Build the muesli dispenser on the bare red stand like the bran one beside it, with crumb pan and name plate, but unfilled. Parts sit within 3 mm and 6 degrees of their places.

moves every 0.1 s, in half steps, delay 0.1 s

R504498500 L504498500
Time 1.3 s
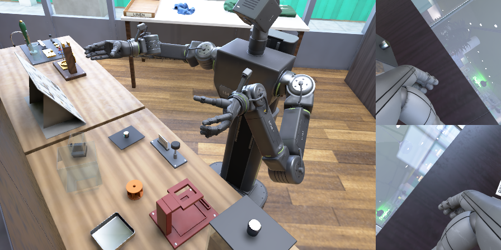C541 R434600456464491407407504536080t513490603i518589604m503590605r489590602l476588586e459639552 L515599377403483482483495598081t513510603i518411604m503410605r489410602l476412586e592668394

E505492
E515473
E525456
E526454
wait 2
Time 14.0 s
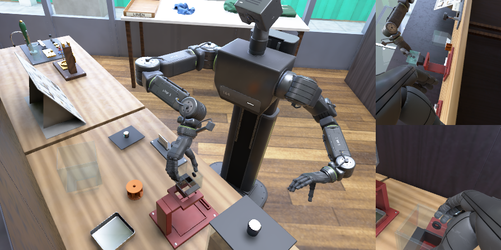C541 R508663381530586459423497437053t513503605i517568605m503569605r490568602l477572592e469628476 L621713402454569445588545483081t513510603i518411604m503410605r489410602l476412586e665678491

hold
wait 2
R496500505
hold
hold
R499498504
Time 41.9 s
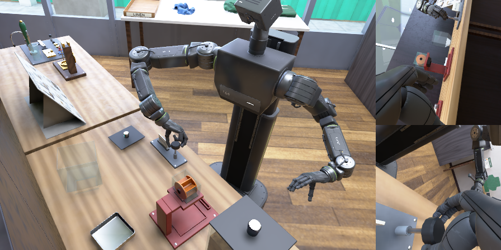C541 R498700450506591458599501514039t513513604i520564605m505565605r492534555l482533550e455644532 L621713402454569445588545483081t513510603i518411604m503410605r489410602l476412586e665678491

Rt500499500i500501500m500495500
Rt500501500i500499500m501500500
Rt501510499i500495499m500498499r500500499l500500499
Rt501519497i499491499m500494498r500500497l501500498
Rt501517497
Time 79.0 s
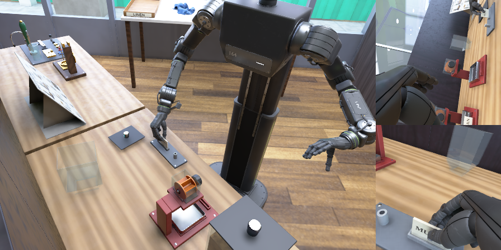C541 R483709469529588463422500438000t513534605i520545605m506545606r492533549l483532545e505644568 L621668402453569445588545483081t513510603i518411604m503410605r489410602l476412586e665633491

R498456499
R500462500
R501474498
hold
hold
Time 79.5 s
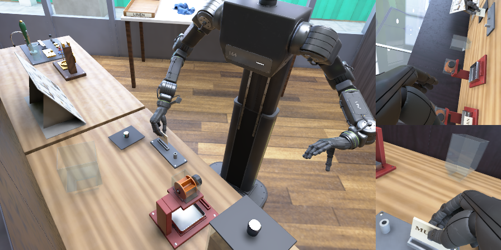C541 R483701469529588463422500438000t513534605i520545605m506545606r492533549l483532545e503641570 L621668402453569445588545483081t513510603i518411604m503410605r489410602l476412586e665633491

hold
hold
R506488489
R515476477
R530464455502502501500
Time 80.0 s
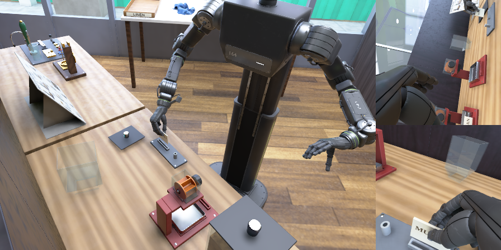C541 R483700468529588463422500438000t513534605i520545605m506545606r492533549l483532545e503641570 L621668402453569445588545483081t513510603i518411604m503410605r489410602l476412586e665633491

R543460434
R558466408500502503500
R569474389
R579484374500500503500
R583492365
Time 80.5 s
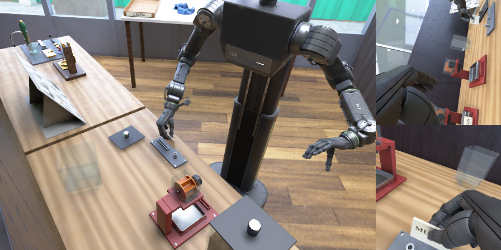C541 R493694453528589463421499438000t513534605i520545605m506545606r492533549l483532545e509650561 L621668402454569445588545483081t513510603i518411604m503410605r489410602l476412586e665633491

R587496360500500503500e563560362
R588500358500502503500e557546360
R588504358500502503500e526530361
R587508360e493514361
R582512366500500503500e469500363
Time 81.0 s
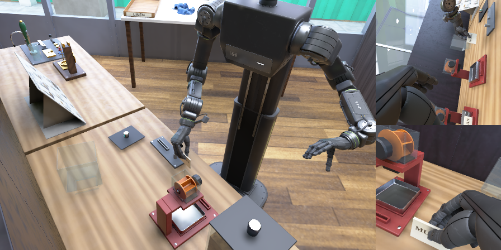C541 R510694426526590464421498439000t513534605i520545605m506545606r492533549l483532545e520662535 L621668402454569445588545483081t513510603i518411604m503410605r489410602l476412586e665632491

R575516376500500503500e475492368
R564520390e498490380
R554524403500500503500e520488395
R543526417502500501500e528488411
R531530430e524486425
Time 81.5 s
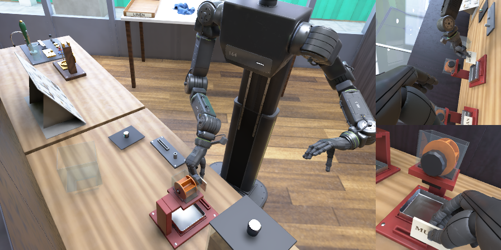C541 R523698403524590465421497439000t513534605i520545605m506545606r492533549l483532545e518661510 L621668402454569445588545483081t513510603i518411604m503410605r489410602l476412586e665633491

R513532450e512486444
R500532467e499488462
R494524485e493492480
Re493496490
hold
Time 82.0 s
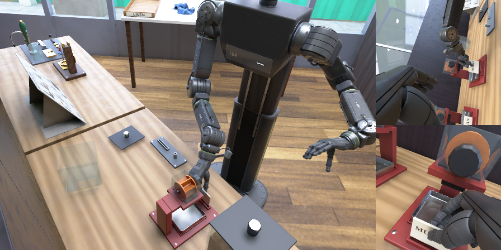C541 R526703394524591465421498439000t513534605i520545605m506545606r492533549l483532545e521659499 L621668402453569445588545483081t513510603i518411604m503410605r489410602l476412586e665632492

hold
R499500502
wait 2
R499504502500502500500
R499508502499502502500e497498498
R500512503e494498495
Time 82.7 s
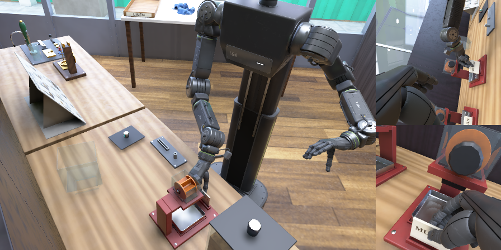C541 R525704394524591465421498439000t513534605i520545605m506545606r492533549l483532545e520659499 L621668402453569445588545483081t513510603i518411604m503410605r489410602l476412586e665633491

R499514502e491498496
R499516502e491498496
R499516502e491498496 L499498502
R499514502e494498495
R499514502e496498495
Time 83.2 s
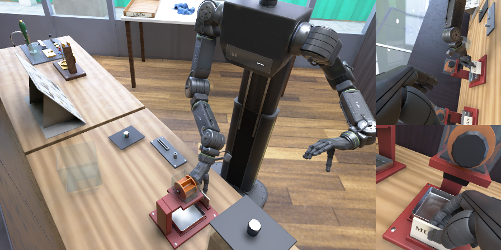C541 R525707394523591465420497440000t513534605i520545605m506545606r492533549l483532545e519658498 L621668402453569445588545483081t513510603i518411604m503410605r489410602l476412586e665633491

R499512502
hold
hold
hold
Rt501512496i499495498m499494497l500500501
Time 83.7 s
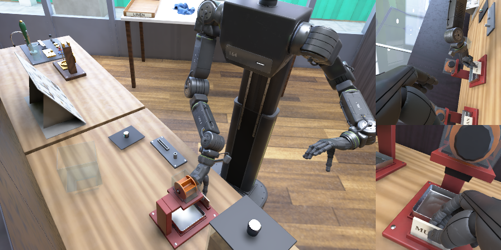C541 R525709394523591465420497440000t513534605i520545605m506545606r492533549l483532545e519658497 L621668402453569445588545483081t513510603i518411604m503410605r489410602l476412586e665633491

Rt500504499i500498499m500498499l500500501
Rt500499500i500501500m500501500l500500499
Rt500499500i500502500m500501500l500500499
Rt500498500i500502500m500502500
Rt500498500i500503500m500503500
Rt500495499i500505500m500507499r500500501l500500501
Rt500494499i499506500m499507499r500500502
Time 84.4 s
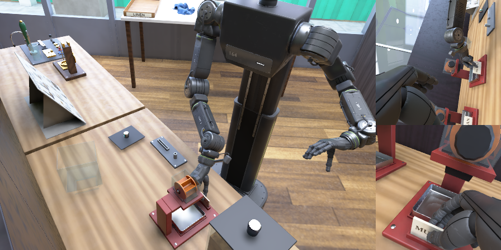C541 R525709394523591465420497440005t513531605i521548605m507548606r492533548l482532545e519658497 L621668402453569445588545483081t513510603i518411604m503410605r489410602l476412586e665633491

Rr500501504l500501503
Rt500497500m499502500r500500503
R499496502r500499503l500500502
R498486503r499500502
R497474508r499500502l500500501
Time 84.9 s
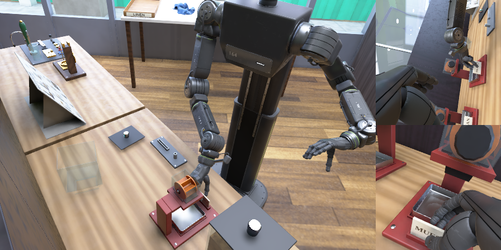C541 R525709394523591465420497440017t513525604i520554605m505555605r492533552l482533548e519658497 L621668402453569445588545483081t513510603i518411604m503410605r489410602l476412586e665633491

R488462519l500500502
R481456531r500500502
R470460545
R465466556
R461472561
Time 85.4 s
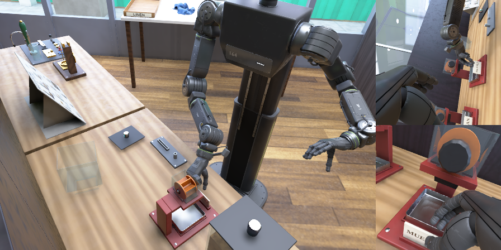C541 R523703398523591465420497440017t513524604i520554605m505555605r492533555l482532550e516659502 L621668402453569445588545483081t513510603i518411604m503410605r489410602l476412586e665633491

R460474562e459502560
R461478561e461500558
R466480555e463498552
R475486539
hold
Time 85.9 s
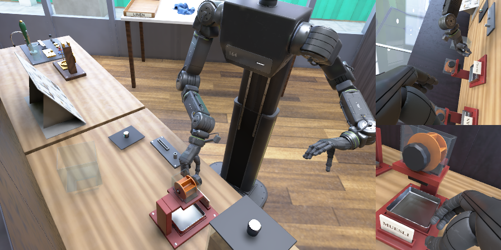C541 R516698409523591464420497440017t513524604i520554605m505555605r492533556l482532550e509660513 L621668402453569445588545483081t513510603i518411604m503410605r489410602l476412586e665633491

hold
hold
hold
R480490503500504503500t500498500i500502500m500502500
R461480505501506508500
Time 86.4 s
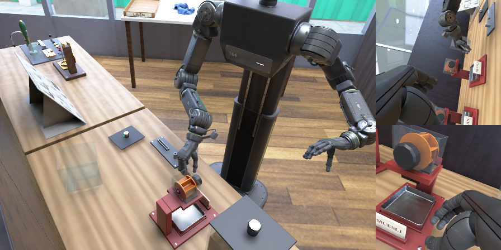C541 R514697412523591465420497440017t513524604i520554605m505555605r492533556l482532550e507660516 L621668402453569445588545483081t513510603i518411604m503410605r489410602l476412586e665633491

R431468508505510514500t500498500i500502500
R407458510505514519500
R383446511507518523500
R366436514508520529500e445476493
R353430514509522532500
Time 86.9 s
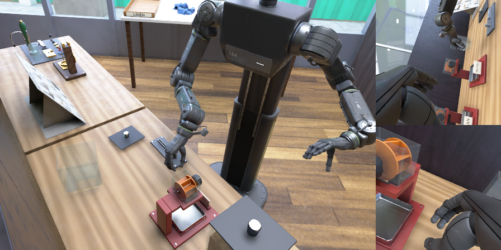C541 R498690413510594466416490446022t513522604i520556605m505557605r492533556l482532550e502658516 L621668402453569445588545483081t513510603i518411604m503410605r489410602l476412586e665633491

R348428515510522533500
R348428515510522533500
R346428513510522533500
R346428513509522532500e442460484
R346428513509522532500e442456481
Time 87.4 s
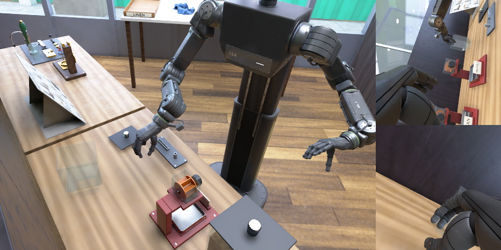C541 R468676415485595472413474457022t513522604i520556605m505557605r492533556l482532550e491652514 L621668402453569445588545483081t513510603i518411604m503410605r489410602l476412586e665633491

R348428515509522532500
R352432513509522532500
R365450512508520529500
R382474510507516523500
R414504507505512516500
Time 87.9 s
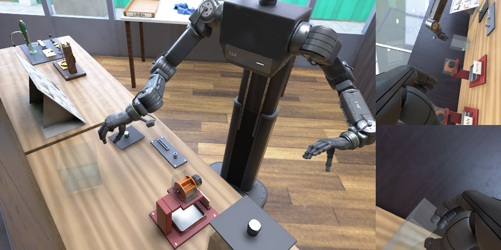C541 R439664418463591482415459468022t513522604i520556605m505557605r492533556l482532550e481644510 L621668402453569445588545483081t513510603i518411604m503410605r489410602l476412586e665633491

R446526504
R473530502501504506500
hold
hold
hold
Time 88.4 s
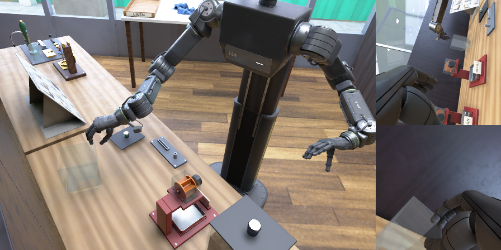C541 R429668418458589485416455471022t513522604i520556605m505557605r492533556l482532550e480643507 L621668402454569445588545483081t513510603i518411604m503410605r489410602l476412586e665633491

hold
hold
hold
R503498502
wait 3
R499514502
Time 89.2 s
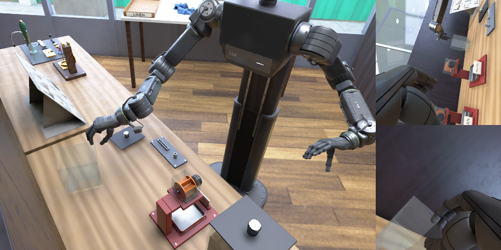C541 R429668418457589485416455471022t513522604i520556605m505557605r492533556l482532550e480643508 L621668402453569445588545483081t513510603i518411604m503410605r489410602l476412586e665633491

R496530499
R491546498
R490554497e506504492
R491552498499498502500e506504492
R492548497e506502492
